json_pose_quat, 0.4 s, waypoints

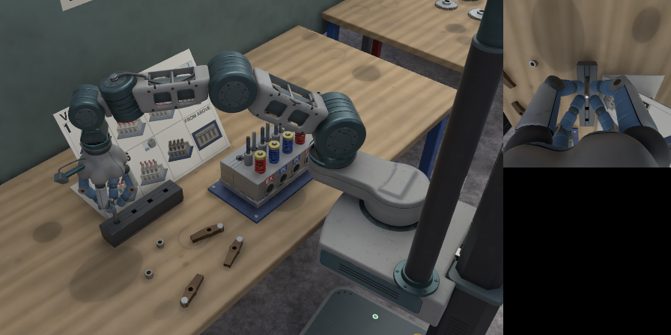R 599 363 122, 0 0 -100, 60 -80 0, 21, tips 0 -20 157, 20 0 157, 0 20 157, -19 0 158. Base. Camera -172 883 996, 43 -61 -67, -82 -58 -1
{"arm": {"position": [0.599, 0.363, 0.122], "rotation": [0.000, -0.949, -0.317, 0.000], "gripper": 0.021, "thumb": [0.000, -0.020, 0.157], "index": [0.020, 0.000, 0.157], "middle": [0.000, 0.020, 0.157], "ring": [-0.019, 0.000, 0.158]}, "base": [0.000, 0.000, 0.000]}

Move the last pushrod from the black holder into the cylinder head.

{"arm": {"position": [0.598, 0.363, 0.122], "gripper": 0.006, "thumb": [0.000, -0.012, 0.157], "index": [0.013, 0.000, 0.157], "middle": [0.000, 0.011, 0.158], "ring": [-0.010, 0.000, 0.158]}, "base": [0.000, 0.000, -0.001]}
